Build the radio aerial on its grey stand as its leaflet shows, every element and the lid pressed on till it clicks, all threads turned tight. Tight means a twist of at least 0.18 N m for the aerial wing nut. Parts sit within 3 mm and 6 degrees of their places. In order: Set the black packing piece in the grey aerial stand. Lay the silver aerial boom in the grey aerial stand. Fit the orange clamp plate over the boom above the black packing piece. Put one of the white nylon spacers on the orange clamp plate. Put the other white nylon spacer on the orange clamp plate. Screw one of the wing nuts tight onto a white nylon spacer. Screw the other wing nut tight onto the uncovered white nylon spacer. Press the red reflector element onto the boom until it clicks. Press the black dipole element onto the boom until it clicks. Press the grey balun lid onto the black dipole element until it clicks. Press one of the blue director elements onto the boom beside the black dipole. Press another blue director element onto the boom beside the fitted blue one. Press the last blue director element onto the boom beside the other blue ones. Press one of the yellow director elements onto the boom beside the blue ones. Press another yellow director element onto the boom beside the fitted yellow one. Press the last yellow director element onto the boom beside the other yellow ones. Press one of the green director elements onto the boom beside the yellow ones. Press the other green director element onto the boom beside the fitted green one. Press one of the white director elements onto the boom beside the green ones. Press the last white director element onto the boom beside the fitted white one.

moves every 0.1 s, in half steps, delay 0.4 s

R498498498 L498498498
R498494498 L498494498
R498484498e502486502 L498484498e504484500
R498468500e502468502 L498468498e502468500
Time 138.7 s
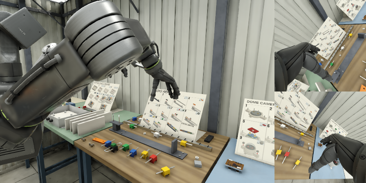C510 R525533401500600500588500548081t513490603i518589604m503590605r489590602l476588586e487493315 L473518487500600500412500452081t513510603i518411604m503410605r489410602l476412586e378485489

R498450500e502452502 L496450498e502452500
R496438498e500446504 L496436500e502444498
R496434498e500444502 L496434500e504444499
R498438498e500444504 L498438500e504444499
R498444500e501446504 L498444498e504446500
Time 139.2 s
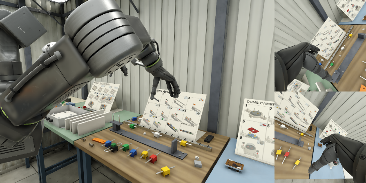C510 R525530401500600500588500548081t513490603i518589604m503590605r489590602l476588586e487489315 L473515487500600500412500452081t513510603i518411604m503410605r489410602l476412586e378481489

R498446500e502448502 L498446498e504446500
R498446500e502448502 L498446498e504446500
R498446498e502448502 L498446498e504446500
R498446498e502446502 L498446498e504446500
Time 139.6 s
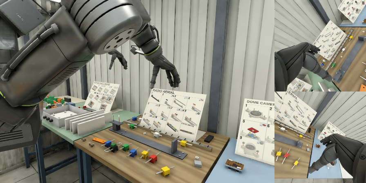C510 R525519401500600500588500548081t513490603i518589604m503590605r489590602l476588586e486479315 L473504487500600500412500452081t513510603i518411604m503410605r489410602l476412586e378471489

R498452498e502448500 L498452498e502448502
R498464498e502456500 L498464500e502456502
hold
hold
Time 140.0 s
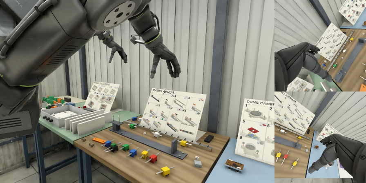C510 R525509401500600500588500548081t513490603i518589604m503590605r489590602l476588586e487469315 L473495487500600500412500452081t513510603i518411604m503410605r489410602l476412586e378461489

hold
hold
hold
hold
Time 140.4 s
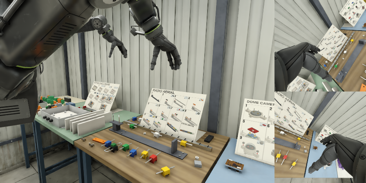C510 R525504401500600500588500548081t513490603i518589604m503590605r489590602l476588586e487464315 L473489487500600500412500452081t513510603i518411604m503410605r489410602l476412586e378456489

L494498499
L489498507502500500500
L475496521504498502500e484500500
L459496539505498505500e468500500
L438496557507498507500e452502500
L421500571507498507500e437506502
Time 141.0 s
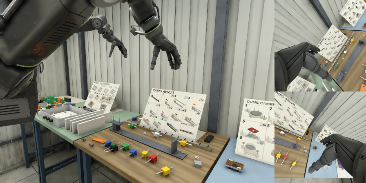C510 R525504401500600500588500548081t513490603i518589604m503590605r489590602l476588586e487464315 L473489487500600500412500452081t513510603i518411604m503410605r489410602l476412586e378456489

L403506581507500509500e425514503
L389514585505502511500e415522501
L377526583500506512500e409534503
L372542577496510514500e407548504
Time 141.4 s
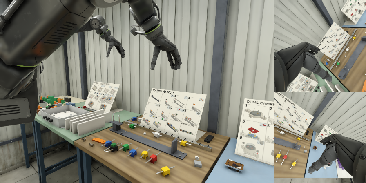C510 R525504401500600500588500548081t513490603i518589604m503590605r489590602l476588586e487464315 L466489495497600503413499451081t513510603i518411604m503410605r489410602l476412586e370457490

L373560565492516513500e408562507
L381580546486526512500e416578510
L400596526483534508500e428588511
L428606513480538501500e446598515
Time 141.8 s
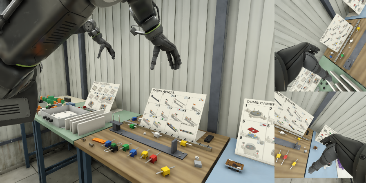C510 R525504401500600500588500548081t513490603i518589604m503590605r489590602l476588586e487464315 L447492509492600505412495453081t513510603i518411604m503410605r489410602l476412586e353463491

L461612509481532494500e465602520
L493612511481522488500e483598522
L521612509482516484500e505594527
L544608499484516482500e519588529
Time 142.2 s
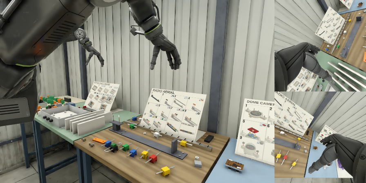C510 R525504401500600500588500548081t513490603i518589604m503590605r489590602l476588586e487464315 L427506518487599498406487468081t513510603i518411604m503410605r489410602l476412586e339478493

L562604486488518484500e534582532
L574594471492522487500e547572530
L582584460496526487500e557562529
Re500498502 L584572454501528490500e563546528
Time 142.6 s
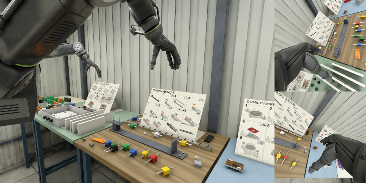C510 R525504401500600500588500548081t513490603i518589604m503590605r489590602l476588586e487464315 L426526520494599488402492483081t513510603i518411604m503410605r489410602l476412586e338494497

L583562450505528493500e565530526
L579550449511528493500e567514525
Re500498502 L573544451513528496500e568502521
L562536459514524498500e560494518
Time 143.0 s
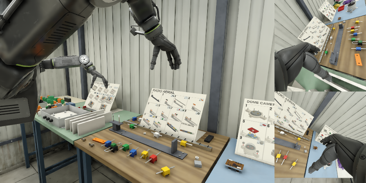C510 R525504401500600500588500548081t513490603i518589604m503590605r489590602l476588586e487464315 L440542515500598483400500497081t513510603i518411604m503410605r489410602l476412586e347506501

Re498500502 L550528468514522500500e555488513
L539520475514520500500e547486512
Re500500502 L529516481514516500500e539484507
L522510485512512500500e532484502
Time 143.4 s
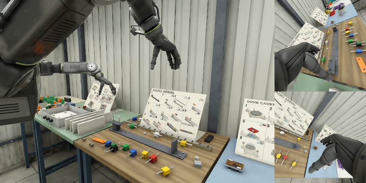C510 R525504401500600500588500548081t513490603i518589604m503590605r489590602l476588586e487463315 L453551507501599488401503514081t513510603i518411604m503410605r489410602l476412586e358507505

L513508490510510501500e524488503
Re506508503 L509504493e516492502
hold
L500498496
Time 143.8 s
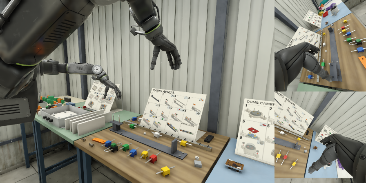C510 R525504401500600500588500548081t513490603i518589604m503590605r489590602l476588586e486463315 L460555504500600496403501525081t513510603i518411604m503410605r489410602l476412586e365504506

hold
hold
hold
hold
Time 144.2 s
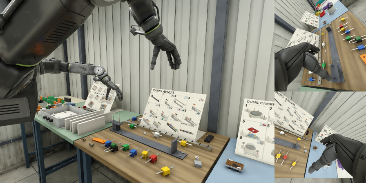C510 R525504401500600500588500548081t513490603i518589604m503590605r489590602l476588586e487464315 L462556503499600500404500528081t513510603i518411604m503410605r489410602l476412586e367503506

hold
L499498496
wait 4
Li499500500m500511500r500504501
L498498498i497500500m500533492r500524499l501513505
Li496500500m501548473r501551481l504539502
Li496500500m502540461r502550460l506553481
Lm502521466r503530456l504541462
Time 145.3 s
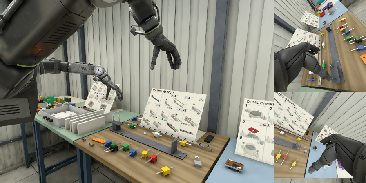C510 R525504401500600500588500548081t513490603i518589604m503590605r489590602l476588586e487464315 L462556502499600499404500528081t513510603i518411604m503411605r489410602l476412586e367503506

Ll503517464
Lm500501493l501502482
Lr500500496
Ll501500498
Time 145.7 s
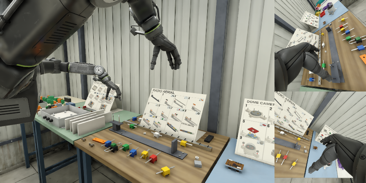C510 R525504401500600500588500548081t513490603i518589604m503590605r489590602l476588586e487464315 L462556502499600499404500528062t513510603i513411604m505461574r491464575l481460580e367503506

Ri499500500m500489500r500496501 Lr500500499
Ri497500500m500467492r500476499l501487505
Ri496500500m501452473r501449481l504461502 Ll500500499
Ri496500500m502460461r502450459l506447481
Rm502479466r503470456l505459462 Ll500500499
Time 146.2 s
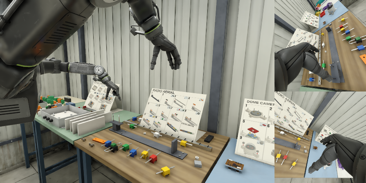C510 R525504401500600500588500548081t513490603i518589604m503589605r489590602l476588586e487464315 L462556502499600499404500528060t513511603i513412604m505463562r492466556l482468552e367503506

Rl503483464
Rm500499493r500500489l501498482
hold
Rl501500498 B501499502
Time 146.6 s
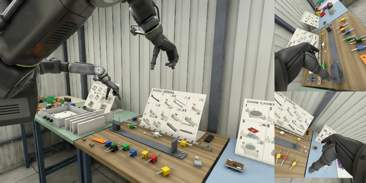C510 R525504401500600500588500548062t513490603i513589604m505539574r491536575l481540580e487464315 L462556502499600499404500528060t513511603i513412604m505463562r492466555l482468551e367503506

Rr500500499 B503497509
B508493520
Rl500500499 B513488532
Rl500500499 B519484543
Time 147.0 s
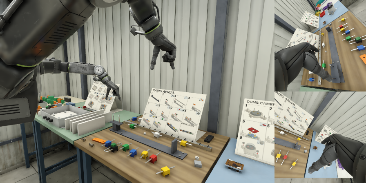C510 R525504401500600500588500548060t513489603i513588604m505537562r492534556l482532553e487464315 L462556502499600499404500528060t513511603i513412604m505463562r492466555l482468550e367503506

B523480554
B527477563
B529475570
B532474575
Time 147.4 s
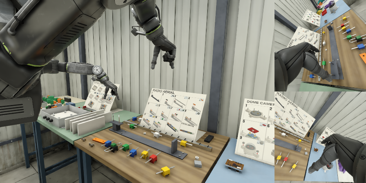C510 R527504409500600500584500554060t513489603i513588604m505537562r492534555l482532551e498464323 L458556506500600499402500522060t513511603i513412604m505463562r492466555l482468550e362503503

B534473579
B535472581
B534472581
B533472579
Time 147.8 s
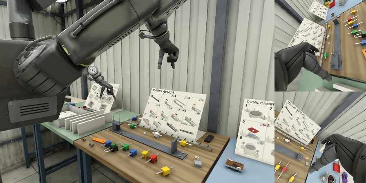C510 R534504433500600500573500568060t513489603i513588604m505537562r492534555l482532551e522464344 L447556515499600499400499503060t513511603i513412604m505463562r492466555l482468550e353503493

B532474575
B529476569
B526478562
B522481553
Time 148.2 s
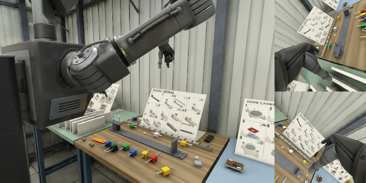C510 R535504464500600500555500584060t513489603i513588604m505537562r492534555l482532551e544464374 L431556523500600499402500480060t513511603i513412604m505463562r492466555l482468550e345503480

B518484542
B513489531
B508493520
hold
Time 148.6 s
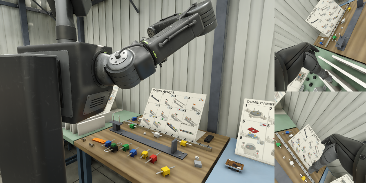C510 R530504488500600500538500593060t513489603i513588604m505537562r492534555l482532551e556464401 L417556527500600499408500461060t513511603i513412604m505463562r492466555l482468550e340503468

hold
hold
hold
hold
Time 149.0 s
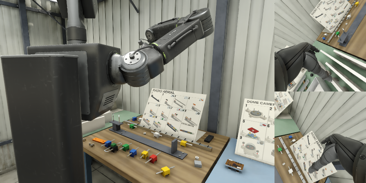C510 R527504499500600500530500595060t513489603i513588604m505537562r492534555l482532551e559464410 L411556528500600499411499454060t513511603i513412604m505463562r492466555l482468550e339503464

hold
hold
hold
hold
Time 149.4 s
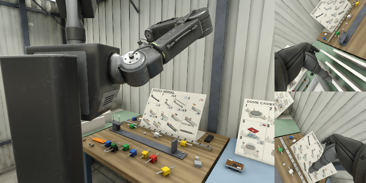C510 R526504498500600500530500595060t513489603i513588604m505537562r492534555l482532551e559464410 L410556527500600499411500454060t513511603i513412604m505463562r492466555l482468550e339503464

hold
hold
R519500492498492498500t500505501i500494501
R540500485499484494500t500511501i500489501
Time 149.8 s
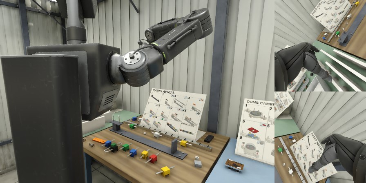C510 R526504498500600500530500595060t513489603i513588604m505537562r492534555l482532551e559464410 L411556528500600499411500454060t513511603i513412604m505463562r492466555l482468550e339503464

R569498476498474488500t500512501i500488500
R591498469498466484500t500513500i500492499
R614498462499456480500t500508500i500496499e542544441
R628500458499450478500t500515500i500488500m500500499r500500499l500501499e542552435
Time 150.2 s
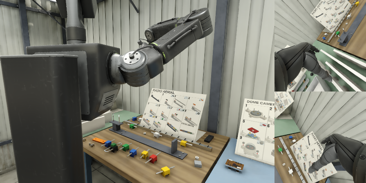C510 R528504498501600499528500596056t513492604i513583606m505537562r492534555l482532551e560465409 L411556528500600499411500454060t513511603i513412604m505463562r492466555l482468550e339503464

R639500455501446476500t500502500i500497500m501500500r500500501e539554432
R643500453503444474500t500509499i500490499r500500499l500500499
R645500452505442472500t500497500i500503500m500500501r500500501
R645500450507442473500t500498500
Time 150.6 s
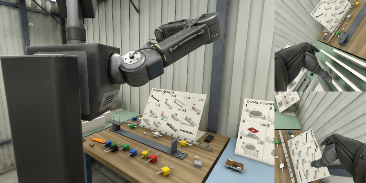C510 R544504493511599500507500600036t513506604i513573605m505537562r492534555l482532551e567473399 L411556527500600499411500454060t513511603i513412604m505463562r492466555l482468550e339503464

R643500449507442473500l500500501
R643502451511442475500
R643504451513442475500e506524483
R641512451515444478500e504516497
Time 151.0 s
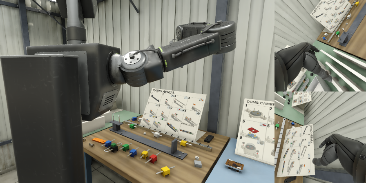C510 R569504485524597508473499596027t513512604i513566605m505537563r492534555l482533550e573483388 L411556527500600499411500454060t513511603i513412604m505463562r492466555l482468550e339503464

R628540456515450480500e504518502
R605574463512458483500
R567612476509474489500
R534634486505486493500
